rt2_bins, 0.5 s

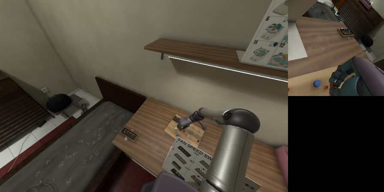R 538 134 111, 0 0 -100, -54 84 0, 3, tips 14 37 124, 24 55 125, 6 55 125, -10 41 61, -22 40 55. Base. Camera 13 197 896, 62 38 -69, 52 -85 0

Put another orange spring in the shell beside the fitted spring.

0 118 228 133 127 129 148 255 128 128 128 128 127 128 128 128 128 128 128 126 129 128 127 128 128 128
